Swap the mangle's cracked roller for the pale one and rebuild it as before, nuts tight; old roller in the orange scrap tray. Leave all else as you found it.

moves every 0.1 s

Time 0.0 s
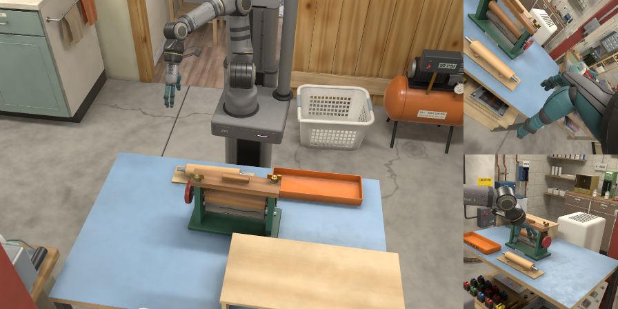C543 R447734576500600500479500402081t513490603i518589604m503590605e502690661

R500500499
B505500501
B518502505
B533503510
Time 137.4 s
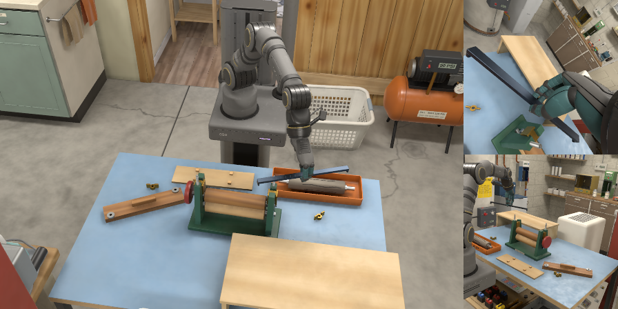C543 R543727478501599511512511401010t513527605i521549606m506550605e517676574

R419488512510516501500
R418499512510516501500
R419511512510516501500
R424521512509515501500t502511497
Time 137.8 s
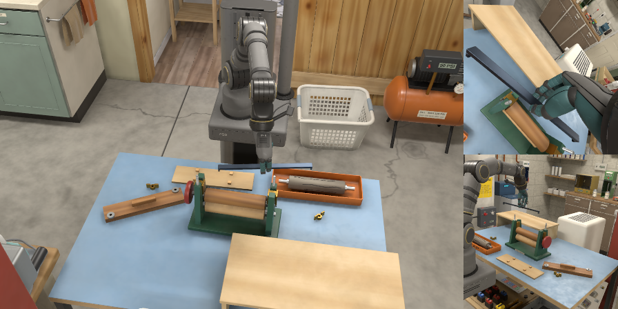C543 R520724482503598520496520402010t513527605i521549606m506550605e511673576

R440529510507512501500
R458534507505509500500
R477536504
R489534501
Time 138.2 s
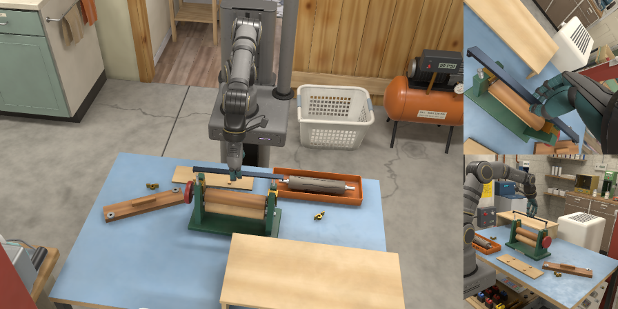C543 R501734485506596527482528406010t513527605i521549606m506550605e507674575

R496524500
hold
hold
hold
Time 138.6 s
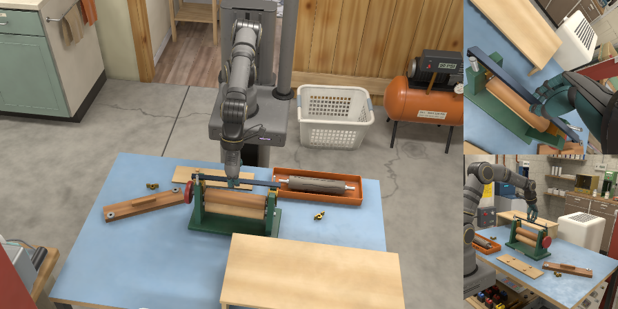C543 R499742485506596528481528406010t513527605i521549606m506550605e507674574

hold
R499502500501502500500
R499505500502504500500
R499507500502504500500
R499507500
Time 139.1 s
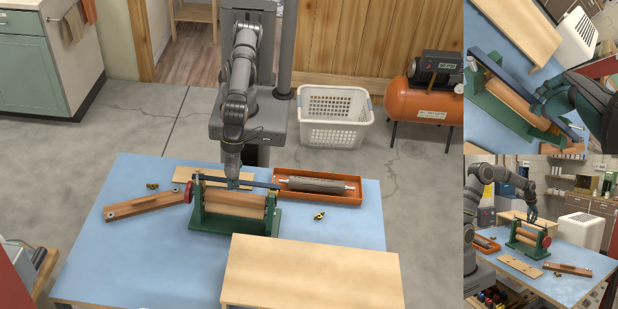C543 R499744485507595529478530407010t513527605i521549606m506550605e508675573

R499506500
R499505500
R500504499499500500500
R499503499497500501500t503510497
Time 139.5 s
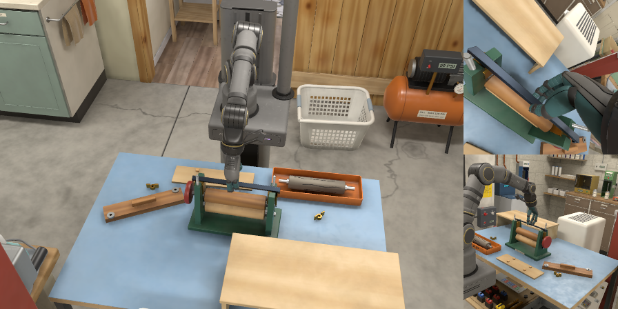C543 R499746485507595529478530407010t513527605i521549606m506550605e508675572

R499503500491500502500
R499503502485501503500
R500503504480500504500
R501504505479500504500
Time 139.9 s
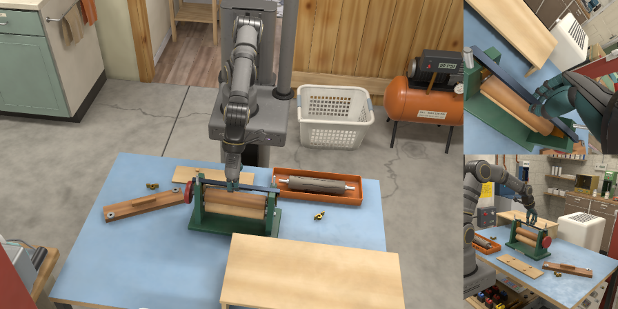C543 R499748485504599515476516404010t514527605i521549606m506550605e508672577

R501502504485500503500
R501501502
hold
hold
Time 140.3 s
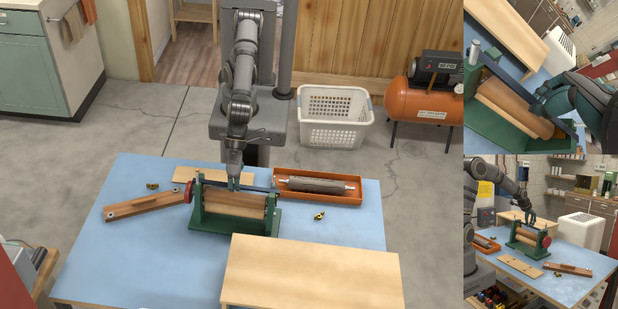C543 R499748485501600502476502403010t514527605i521549606m506550605e509670582

hold
R499500500t502508498i499496499m499497499
Rt501503500i500499500m500499500
Rt500499500i500501500m500501500
Rt500499500i500501500m500501500
Rt500498500i500502500m500502500
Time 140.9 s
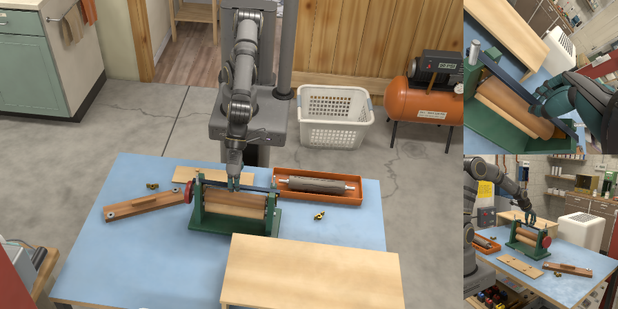C543 R499748485501600502476502403013t513525605i521550606m506551605e509670582

Rt500498500i500503500m500503500
Rt500495500i500507500m500506500
Rt500490500i499512500m500511500
Rt500486499i499515499m500515500
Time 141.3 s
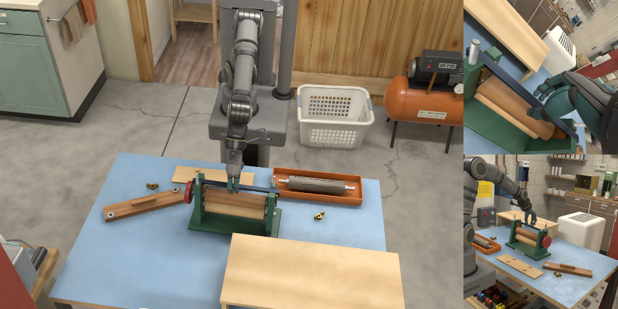C543 R499748485501600502476503403029t513518605i521559606m506559605e509670582

Rt499483499i499517499m500517500
Rt499483500i500517500m500517500
Rt500489500i500512500
hold
